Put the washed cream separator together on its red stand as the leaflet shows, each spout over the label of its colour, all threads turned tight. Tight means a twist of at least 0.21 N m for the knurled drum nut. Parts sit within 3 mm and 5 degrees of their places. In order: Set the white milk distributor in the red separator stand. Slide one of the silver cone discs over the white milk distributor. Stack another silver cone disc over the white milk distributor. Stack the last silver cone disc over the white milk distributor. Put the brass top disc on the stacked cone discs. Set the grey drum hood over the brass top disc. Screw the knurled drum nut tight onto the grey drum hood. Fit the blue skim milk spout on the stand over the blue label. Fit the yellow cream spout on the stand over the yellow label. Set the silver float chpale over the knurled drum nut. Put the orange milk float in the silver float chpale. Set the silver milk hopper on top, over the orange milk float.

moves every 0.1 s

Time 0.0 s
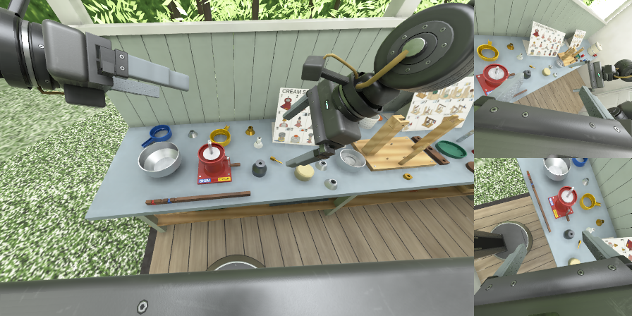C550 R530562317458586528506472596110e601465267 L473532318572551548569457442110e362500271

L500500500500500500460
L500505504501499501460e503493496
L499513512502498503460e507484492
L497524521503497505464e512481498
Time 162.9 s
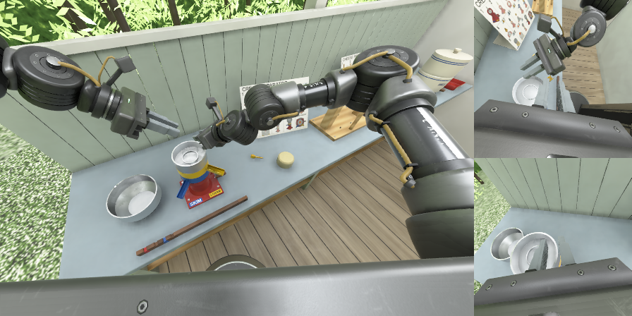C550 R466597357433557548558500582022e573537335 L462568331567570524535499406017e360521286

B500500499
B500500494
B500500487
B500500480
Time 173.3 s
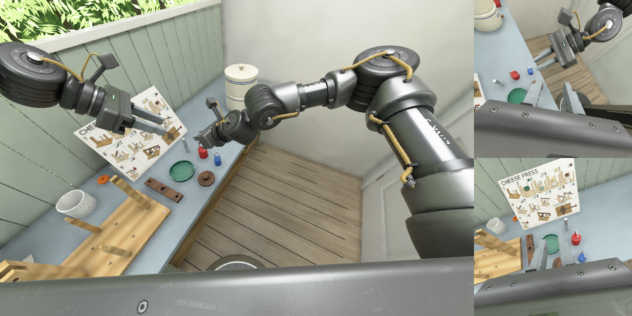C550 R466597357433557548558500582022e573537335 L450568336563572530544499410040e356523280

L445501519499488503500
L444500520498488503500e488505477
L445500521498488503500e491502480
L444500521498487504500
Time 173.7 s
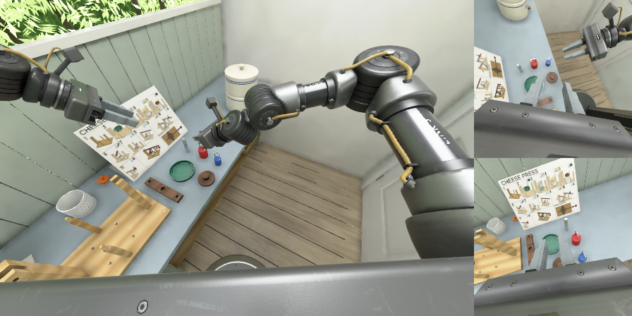C550 R466597357433557548558500582022e573537336 L426568344554575538559498419040e350526271

L444501520498487504500
L444502519498487503500
L444506518498487503500
L445510517498486503500
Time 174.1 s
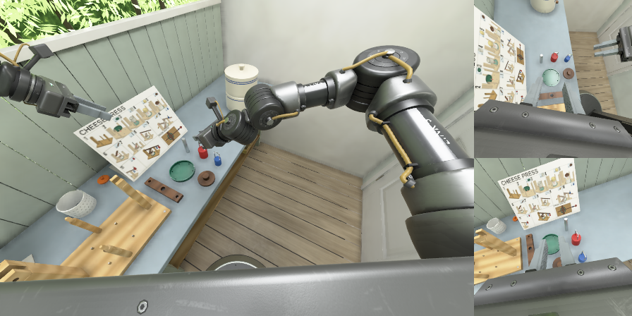C550 R466597357433557548558500582022e573537335 L403570352543578545573499432040e348528266

L446516515498486504500
L446522513497485504500
L449529509497485503500e497507494
L452535506497485503500
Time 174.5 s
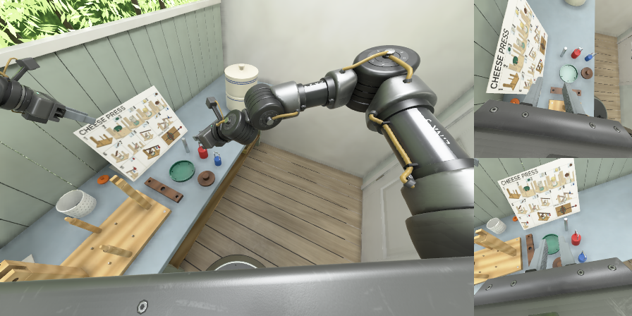C550 R466597357433557548558500582022e573537335 L381580357530582549585499448040e347531264

L457541502497485503500
L463545498497486502500
L467548496497487502500
L469550495497487502500
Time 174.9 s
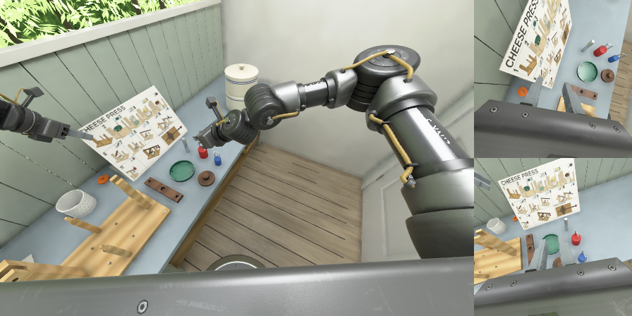C550 R466596357433557548558500582022e573537335 L366598356519585549594500466040e345538261

L471550494497487502500
L471551493497487501500
L472551493497487501500
L472550493497488501500e500510502
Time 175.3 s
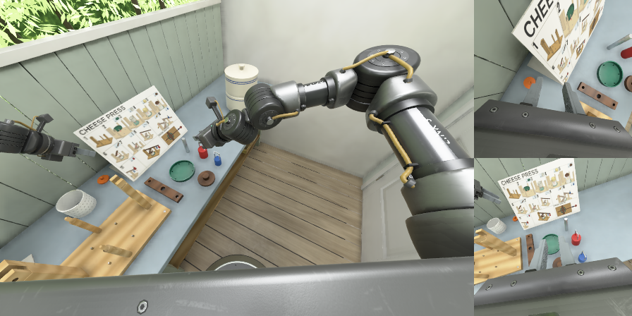C550 R466596357433557548558500582022e573537335 L354620354508587548599500484040e344544260

L472550492497488501500e501509505
L472550493497487501500
L473550493497487500500
L473549493497488500500
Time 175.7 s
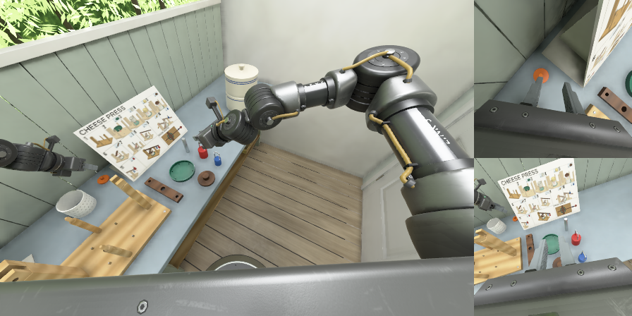C550 R466597357433557548558500582022e573537335 L342641351500590544600500502040e345549264

L478540494498490500500
L483531495498492501500
L491517497
hold
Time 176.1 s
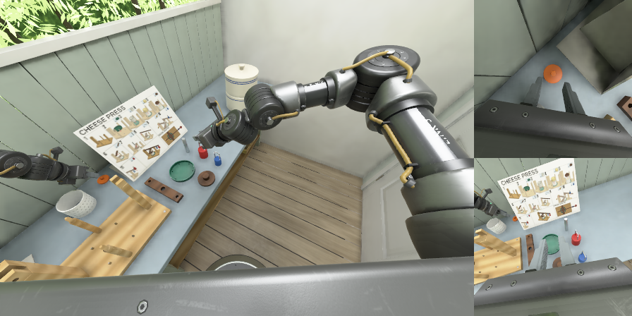C550 R466597357433557548558500582022e573537335 L336652349495591542599500511040e346554268

hold
hold
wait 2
L500500501
hold
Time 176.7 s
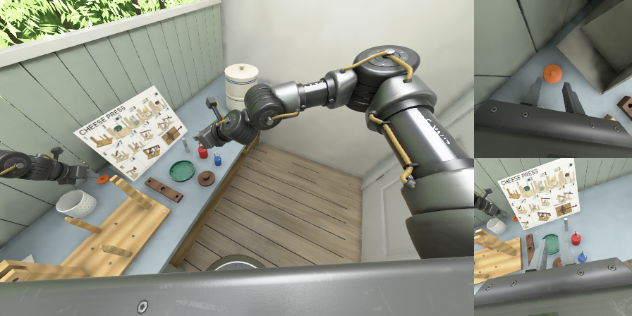C550 R466597357433557548558500582022e573537335 L336652349495591542599501510040e346554268

L501499501
hold
hold
hold
L500508504
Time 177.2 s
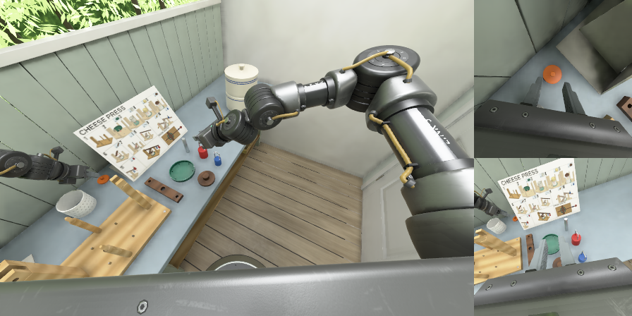C550 R466597357433557548558500582022e573537335 L336652349495591542599501510040e346554268

L499517509500500499500
L498523512
L499523513
L499521511
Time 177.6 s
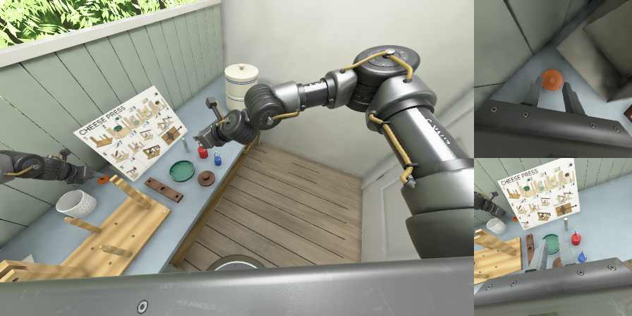C551 R466597357433557548558500582022e573537335 L336660354496591542599500510040e350559275

L499518509
L500510504
hold
L500499500
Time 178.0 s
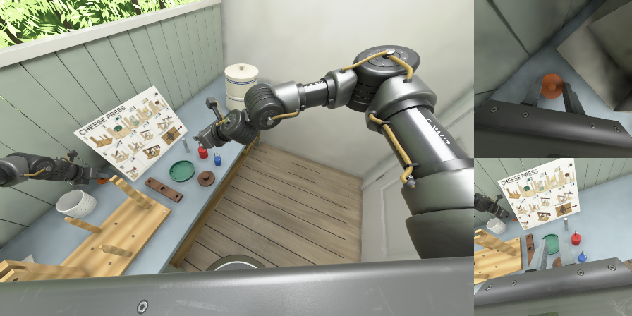C550 R466597357433557548558500582022e573537335 L336665356496591542599500510040e352563279

hold
L500500500500499500460
L500500500
hold
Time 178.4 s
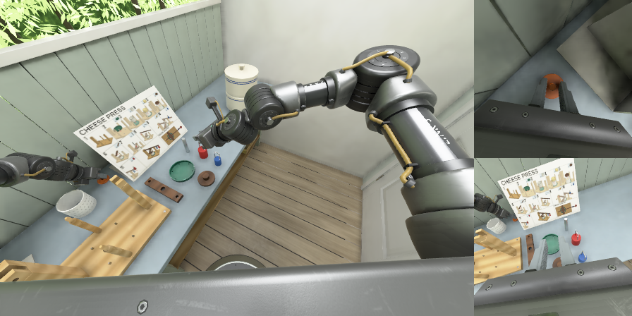C550 R466597357433557548558500582022e573537335 L335665356496591542599500511017e352563279

hold
hold
hold
L500498500
L500487500
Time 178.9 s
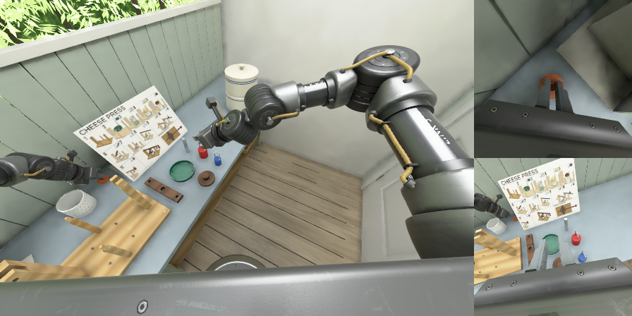C550 R466597357433557548558500582022e573537335 L335664356496591542599500511011e352563279

L500474500
L501458500501501500500e491473487
L501449499500503500500
L500444499500503500500
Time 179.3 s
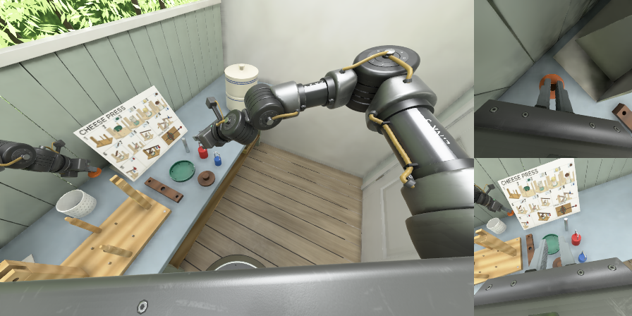C550 R466597357433557548558500582022e573537336 L335647356496590543600500509011e349553274

L501444500500503500500
L501443500500504500500
L501443500499504500500
L501443500499504500500
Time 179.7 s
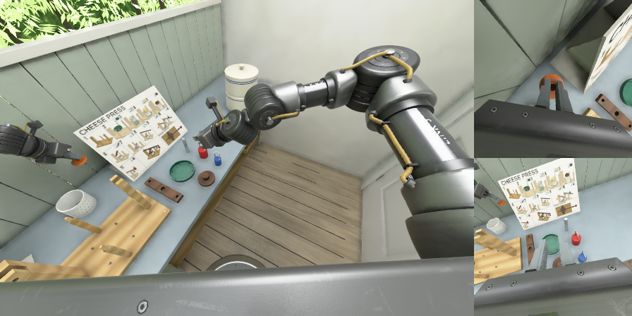C550 R466597357433557548558500582022e573537335 L336623356498590543600500504011e346544268

L502443500499504500500
L505444501500504500500
L510444503500504500500
L518447505499504500500e505477504
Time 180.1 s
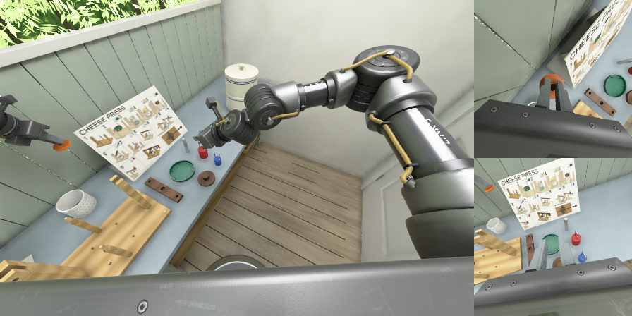C550 R466597357433557548558500582022e573537336 L338600356501590543600500498011e346537266

L527451507499505500500e507475508
L538459510499505500500e508478510
L545469512500505500500e509482514
L550479513500505500500
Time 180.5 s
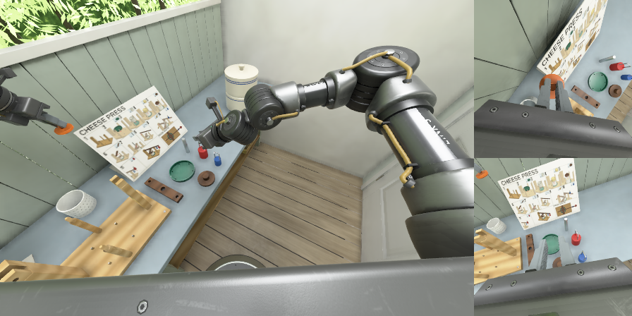C550 R466597357433557548558500582022e573537336 L354585361503590543600500491011e349528270

L553487514500504500500
L554494514500504500500
L555498515500504499500
L556499515500504499500
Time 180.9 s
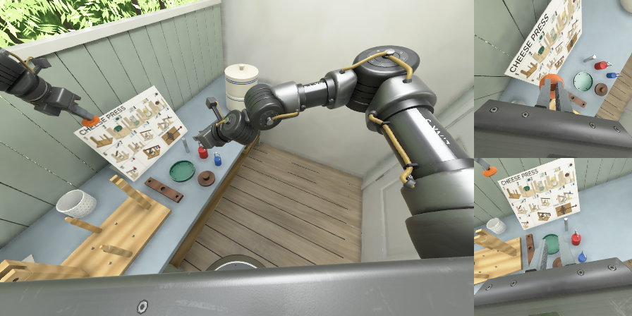C550 R466597357433557548558500582022e573537336 L377583366506591542599500486011e354524278

L555500514500504500500e518489525
L555500514500504500500
L555499514500504500500
L556500514500503499500
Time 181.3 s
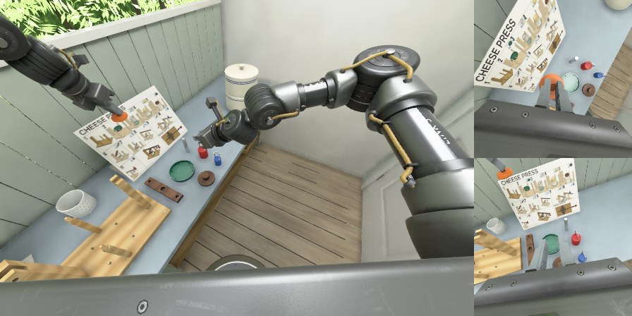C550 R466596357433557548558500582022e573537336 L400582372508591542598501481011e363520289

L556500514500504499500
L554503514500504500500
L554505514500504500500e531493529
L553511514500504500500
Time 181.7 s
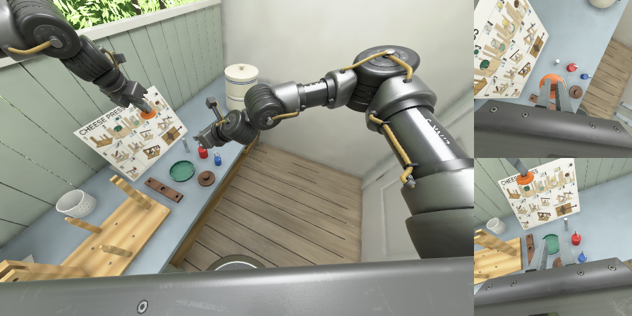C550 R466597357433557548558500582022e573538335 L422585378510591541597500475011e375518302

L549516513500504500500
L534523508500504500500
L518524505
L506517501501502499500
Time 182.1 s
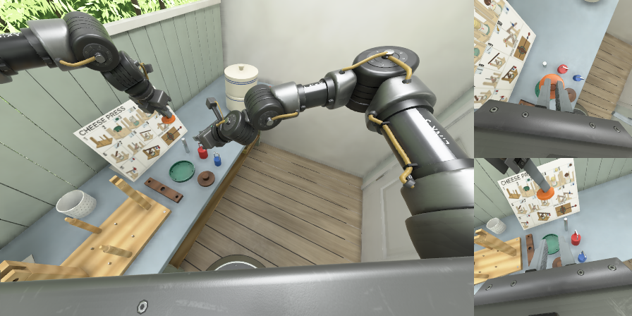C551 R466597357433557548558500582022e573538335 L435594381512591540596500471011e383521310

hold
hold
hold
hold
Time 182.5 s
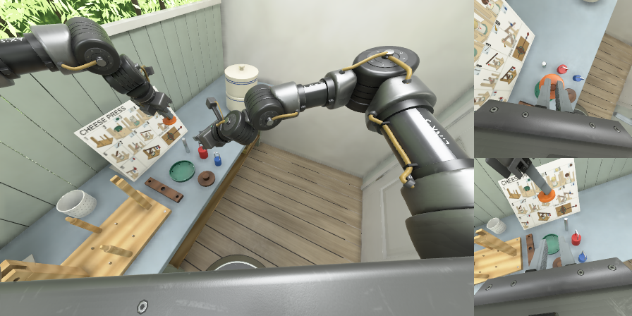C550 R466597357433557548558500582022e573538336 L435594381513590541595500470011e383522311

hold
B500500496
B500500486
B500500471
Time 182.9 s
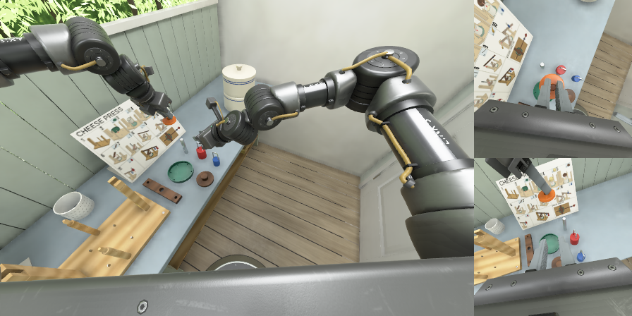C550 R466597357433557548558500582022e573538336 L435594381513590541595500470011e383522310

R503500500 L503499501 B500500455
R504500501 L505500501 B500500442
B500500433
L502499500 B500500428
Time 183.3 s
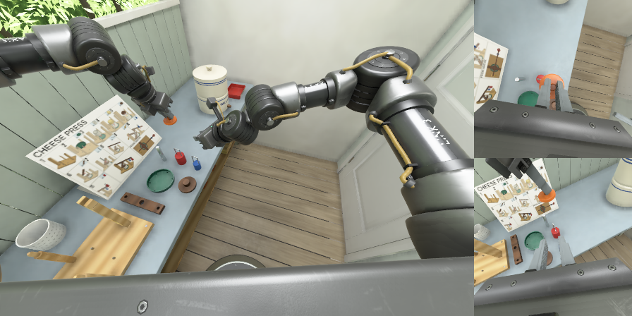C551 R466597357433557548558500582022e570538337 L435594381513590541595500470011e381522307

R500499499 B500500425
L500499499 B500500427
B500500430
B500500437
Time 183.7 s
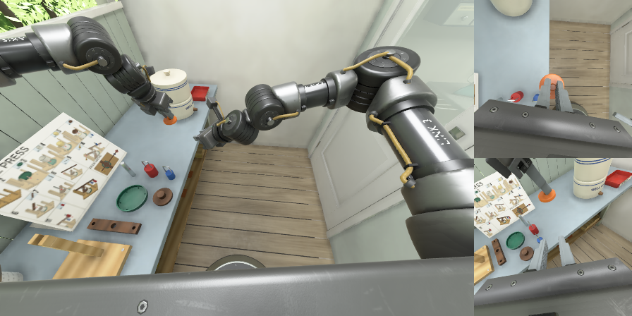C550 R466597357433557548558500582022e571538337 L436594381513590541595500470011e381522308

B500500447
B500500462
R498500499 L497500499 B500500477
B499500491
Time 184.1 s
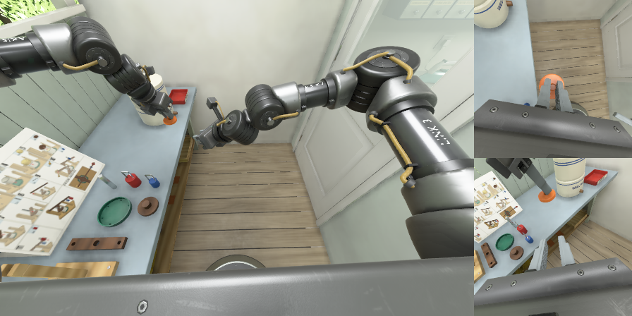C550 R466597357432556547558500582022e573538336 L435594381512590541596500470011e383522311

R497500499 L496500499 B495500499
B487500501
B477500501
B468500500
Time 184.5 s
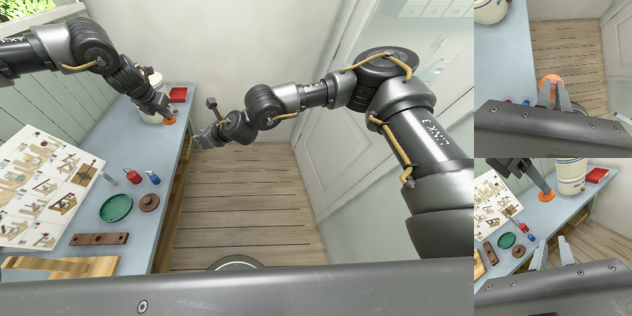C551 R466597357433557547558500582022e573538336 L435595381513591540595500470011e383522311

B460500500
B453500500
B446500501
B439500501
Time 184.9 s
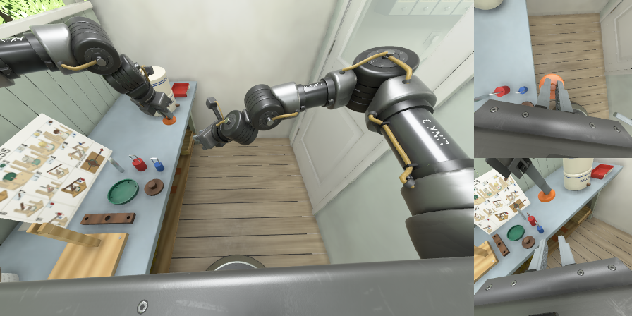C551 R466597357433557547558500582022e573538338 L435595381513591541595500470011e383522313

B435500500
B432500500
L501499499 B428500500
B427500500
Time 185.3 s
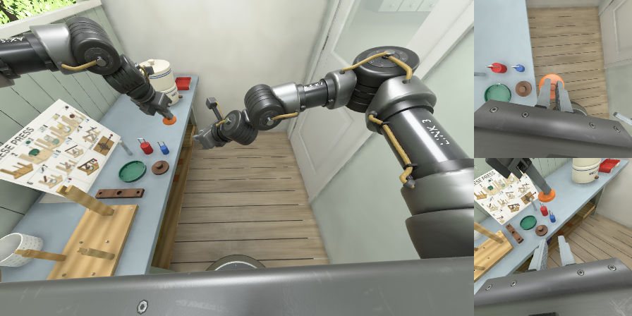C550 R466597357433557548558500582022e573538339 L435594381513590541595500470011e383522314

B427500500
B427500500
B429500500
B433500499
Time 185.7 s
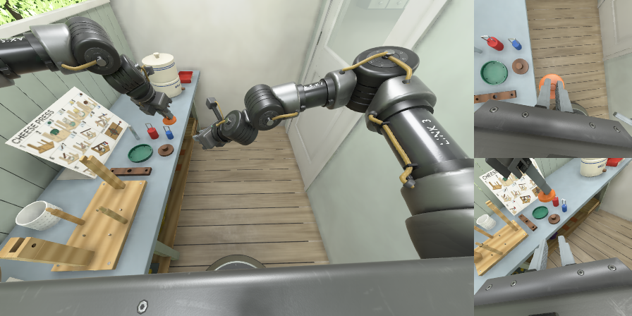C550 R466597358433556548558500582022e573538340 L435594381513590541595500470011e383523315

B436500499
B440500500
B446500500
B454500500
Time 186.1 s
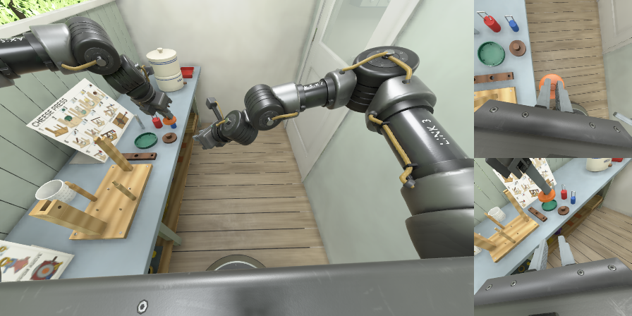C550 R466597357433556548558500582022e573538339 L435594381513590541595500470011e383522314

B461500500
B470500500
L500502503499500500500 B478500500
B487500500
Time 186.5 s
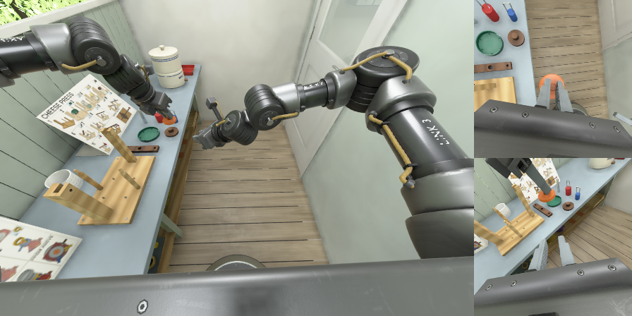C550 R466597357433556548558500582022e573538337 L435594381513590541595500470011e383522312

hold
B499500503
B500500509
B500500515
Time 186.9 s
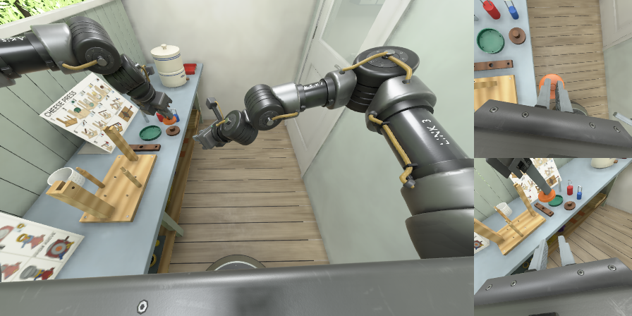C551 R466597357433557547558500582022e573538334 L435594381512591540595500470011e384522311

B500500521
L498499498 B500500527
R499500499 B500500533
B500500538
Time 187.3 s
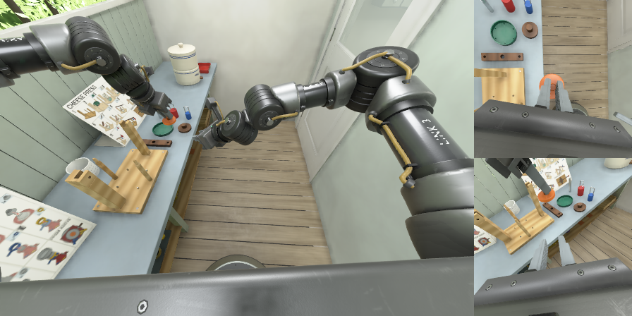C550 R466597357433557548558500582022e574538335 L435594381513591540596500470011e384522312

R499500500 B500500542
B500500548
B500500553
R499500499 L499499499 B500500557
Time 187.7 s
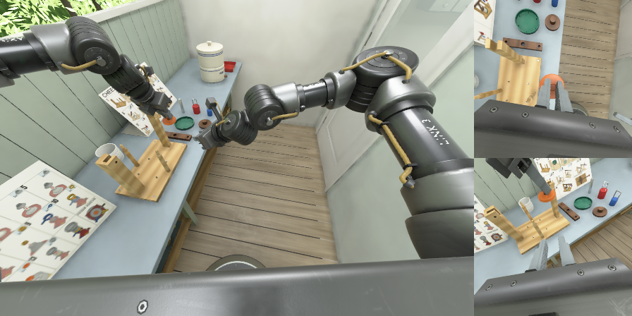C550 R466597357433557548558500582022e575538334 L435594381513591540595500470011e385522313

B500500562
R499500500 L499500499500499500500 B500500565
B500500570
B500500572
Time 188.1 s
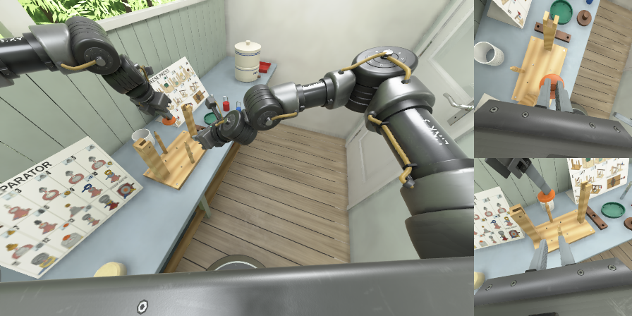C551 R466597357433557548558500582022e576538333 L434594381512591540596500471011e385522314

B500500577
B500500579
B500500582
B500500585
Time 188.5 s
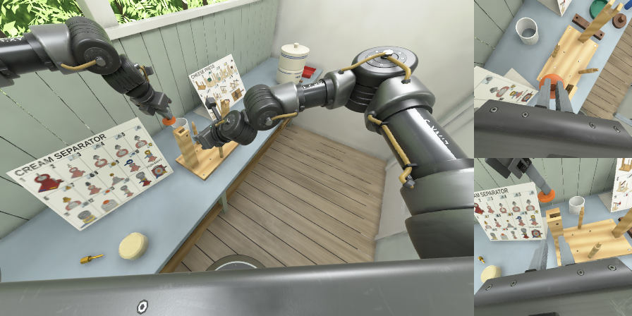C551 R465597357433557548558500582022e576538333 L434594381512591540596500471011e386522314

R499499499 L499499499 B500500587
B500500588
B500500588
B500500589
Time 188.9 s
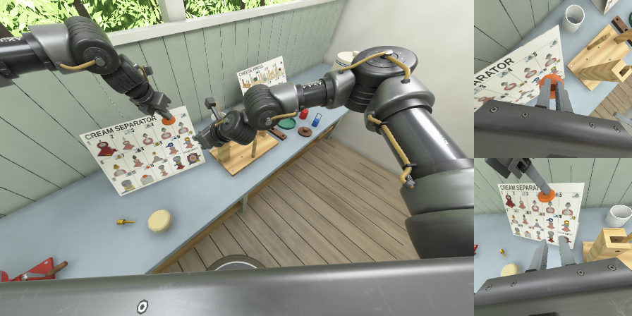C551 R465597357433557548558500582022e576538333 L434594381512591540596500471011e386522314

R501500499 B500500590
B500500591
B500500590
B500500588
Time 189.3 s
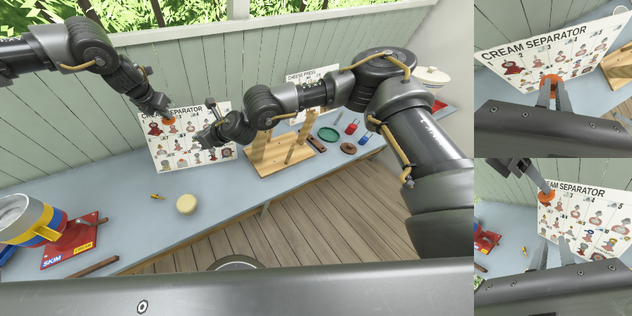C551 R465597357433557548558500582022e576538333 L434594381512591540596500471011e386522314

B500500587
B500500587
B500500583
B500500580
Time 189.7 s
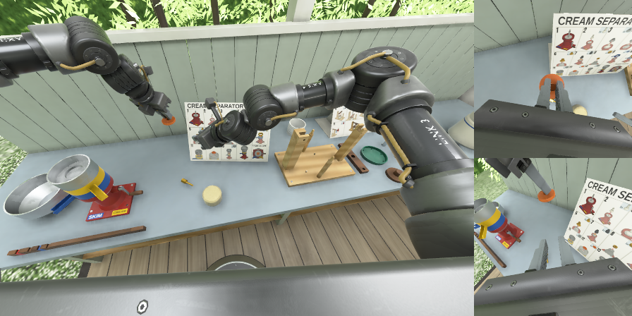C550 R465597357433557548558500582022e576538333 L434594381512591540596500471011e386522314

B500500580
B500500575
B500500571
L502500500 B500500568
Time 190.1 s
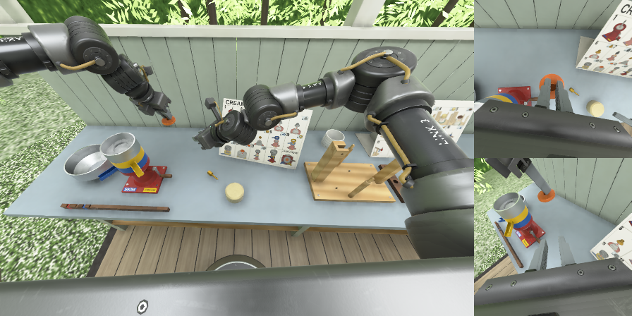C550 R465597357433557548558500582022e575538334 L434594381512591540596500471011e385522313

R501499500 B500500564
B500500561
R501500500 B500500555
B500500551
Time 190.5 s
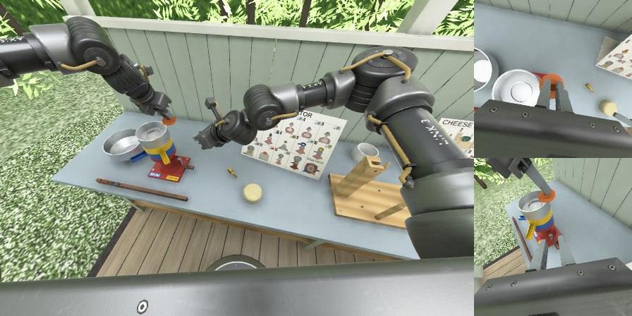C550 R466597357433557548558500582022e575538334 L435594381512591540596500471011e385522313

L501499500 B500500546
B500500541
R501499500 B500500536
B500500530
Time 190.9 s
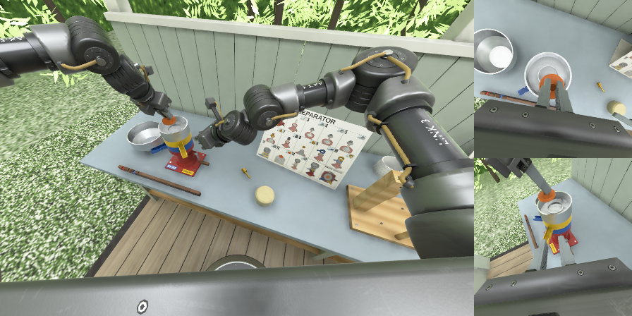C550 R466597357433557548558500582022e574538335 L435594381512591540596500471011e384522312

R501499500 L501500500 B500500524
R502500500 B500500518
L502500500 B500500512
B500500507
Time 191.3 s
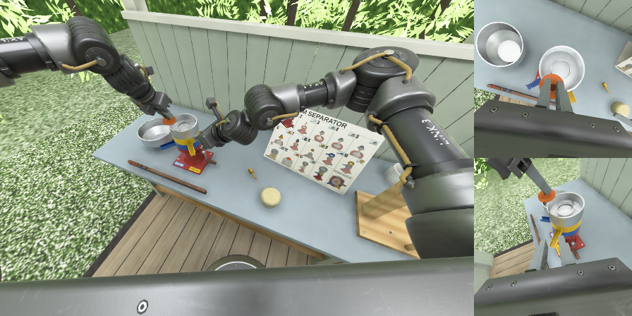C550 R466597357433557548558500582022e573538335 L435594381512591541596500471011e384522311

L501499500500501500500
hold
hold
hold
L506500503500504500500
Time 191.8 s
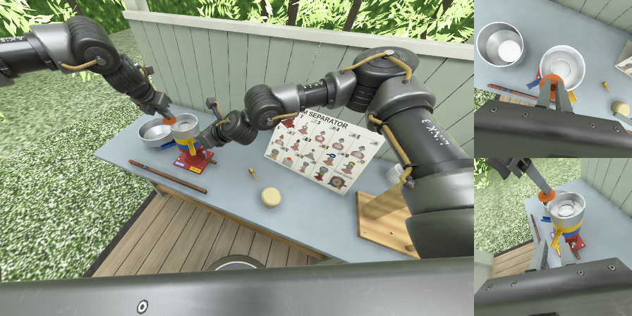C550 R466597357433557548558500582022e573538336 L435594381513591540595500470011e383522311

L511500506500507500500
L514500507500509500500
L513500506500508500500
L509500504500505500500
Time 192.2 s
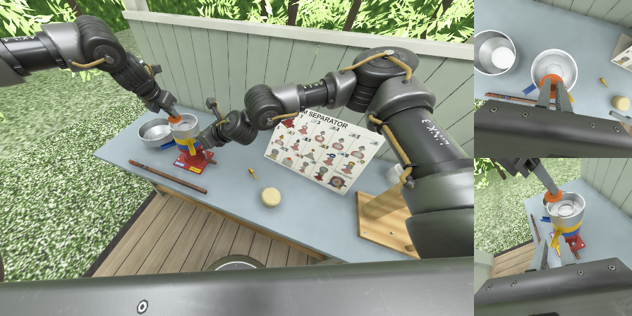C550 R466597357433557548558500582022e573538335 L440594384517591538591500459011e386523313

hold
L500499500
hold
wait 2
L500500499
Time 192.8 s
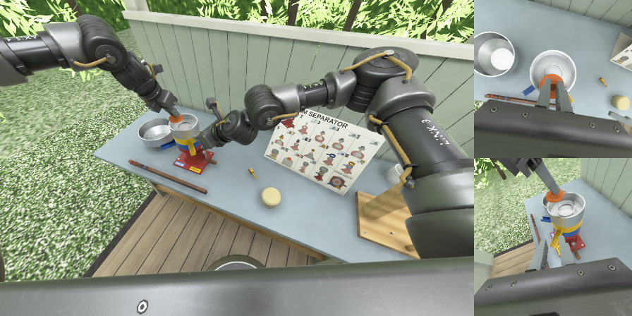C550 R466597357433557548558500582022e573538335 L441594384518591538591500459011e387523313

L499500499
L499500499
hold
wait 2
L504504507500501500500
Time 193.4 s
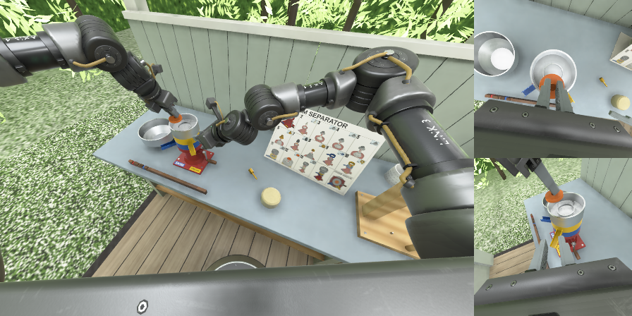C550 R466597357433557548558500582022e573538335 L440594384518591538591500459011e387523313

L508509514
L510514517
L509517515
L506519508
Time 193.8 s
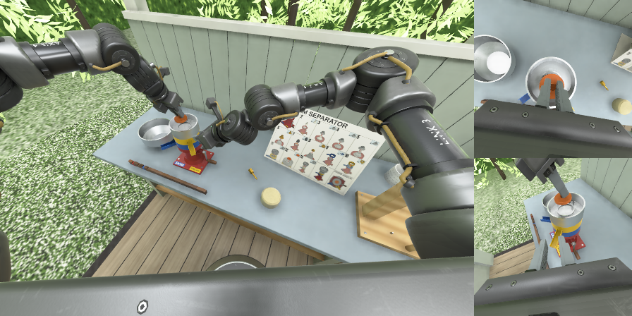C551 R466597357433557548558500582022e573538335 L444599390518591538591500458011e392526317

L502519502
L500518500
L499516500
L500513500
